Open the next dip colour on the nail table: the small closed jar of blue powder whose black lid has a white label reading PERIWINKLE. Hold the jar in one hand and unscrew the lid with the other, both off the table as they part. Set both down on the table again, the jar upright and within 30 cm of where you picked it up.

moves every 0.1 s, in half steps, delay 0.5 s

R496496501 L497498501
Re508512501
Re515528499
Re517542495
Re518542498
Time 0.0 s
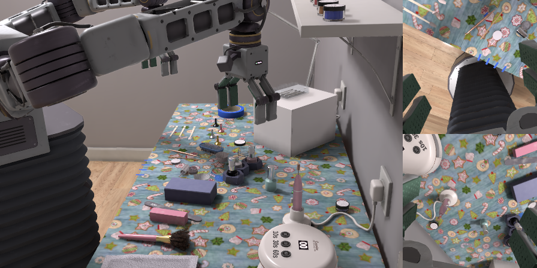C522 R518586487500600500444499583112e440541425 L463591605499600500557501418112e382547664

R496498499e517540500
Re515540499 L496496501
Re516536502
Re518534504
Re514532503
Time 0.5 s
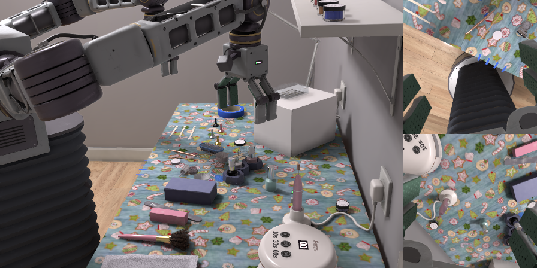C522 R518586487499600501444499583112e442546424 L463591605499600500557501418112e382547664

Re512532502
hold
Re513524505
hold
Re511522504
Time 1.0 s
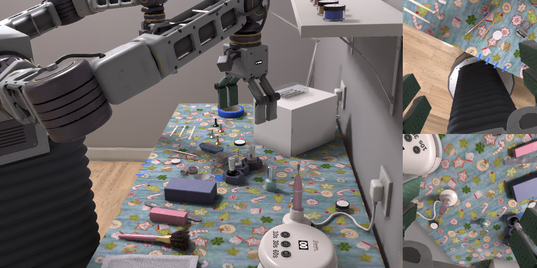C522 R518586487499600501444499583112e444554424 L463591605499600500557501418112e382547664

R497496501
Re513516507
Re509516503
hold
hold
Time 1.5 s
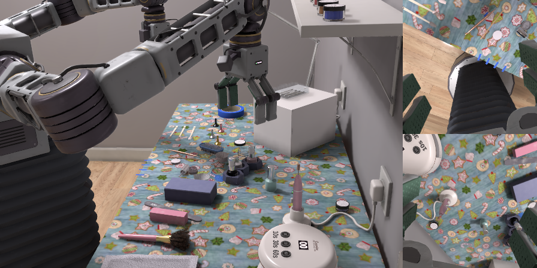C522 R518586487499600501444499583112e446558424 L463591605499600500557501418112e382547664

Re508512503
hold
Re508512503
R497498501500502500460 L499498497501500498460
R502512513501504498460 L502502488499506491460
